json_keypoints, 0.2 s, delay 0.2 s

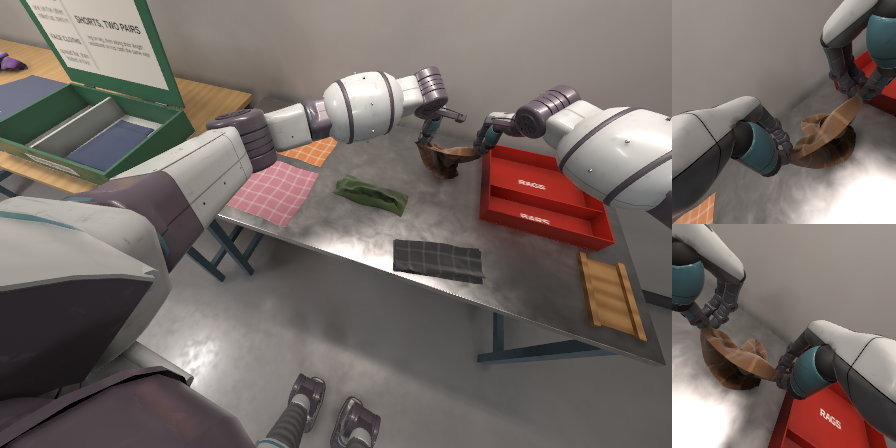R 904 -146 151, 6 1 -100, 98 18 6, 0, tips 22 52 152, 32 70 155, 6 65 152. L 899 30 142, 6 -1 -100, -99 10 -6, 0, tips 22 -54 150, 32 -69 154, 6 -65 152. Base. Head 24 57. Camera 156 28 671, 49 22 -84, 41 -91 0
{"right": {"points": [896.8, -146.9, 271.2, 894.3, -147.4, 150.8, 913.9, -143.8, 152.0], "thumb": [22.3, 52.3, 151.6], "index": [31.8, 70.2, 154.7], "middle": [6.4, 64.7, 152.3]}, "left": {"points": [891.9, 31.3, 261.9, 889.3, 30.9, 141.5, 909.1, 29.0, 142.7], "thumb": [22.4, -53.5, 150.4], "index": [31.9, -69.0, 154.3], "middle": [6.2, -65.4, 151.8]}, "base": [0.0, 0.0, 0.000], "head": [0.421, 1.001]}

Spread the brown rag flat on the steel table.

{"right": {"points": [917.3, -147.4, 326.0, 919.4, -147.1, 205.6, 938.9, -143.0, 207.7], "thumb": [25.7, 78.5, 139.4], "index": [29.2, 48.8, 145.5], "middle": [6.8, 58.6, 149.3]}, "left": {"points": [905.9, 34.1, 315.6, 908.3, 33.6, 195.2, 928.2, 32.3, 197.3], "thumb": [25.3, -77.3, 139.3], "index": [29.1, -48.4, 145.2], "middle": [6.6, -60.3, 149.5]}, "head": [0.420, 1.001]}
